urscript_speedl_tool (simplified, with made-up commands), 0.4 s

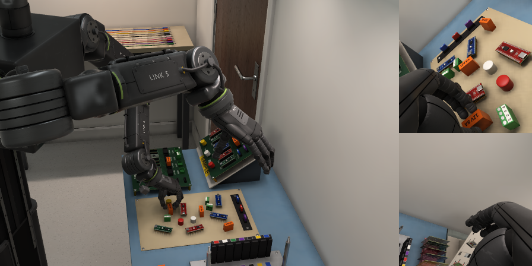R 96 518 726, 0 100 0, 97 0 -24, 81, tips 13 -10 103, 18 89 104, 3 90 105, -11 90 102, -24 88 86. L -62 992 1129, 0 100 0, -97 0 -25, 16, tips 12 -24 105, 20 -51 105, 5 -54 106, -9 -34 55, -18 -32 50. Base. Camera 1020, 2 54 84, 100 -3 0

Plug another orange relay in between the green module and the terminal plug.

right: speedl(in_tool([0.000, 0.000, 0.000, 0.00, 0.00, 0.00]), a=5)
right: rq_move(0)
right: set_thumb([0.000, 0.000, 0.000])
right: set_index([0.000, 0.000, 0.000])
right: set_middle([0.000, 0.000, 0.000])
right: set_ring([0.000, 0.000, 0.000])
right: set_little([0.000, 0.000, 0.000])
left: speedl(in_tool([0.000, 0.000, 0.006, 0.00, 0.00, 0.00]), a=5)
left: rq_move(255)
left: set_thumb([0.001, -0.015, -0.004])
left: set_index([-0.001, 0.009, -0.002])
left: set_middle([0.000, 0.011, -0.003])
left: set_ring([0.000, 0.000, -0.002])
left: set_little([0.001, -0.001, -0.003])
set_base([0.000, 0.000, 0.000])
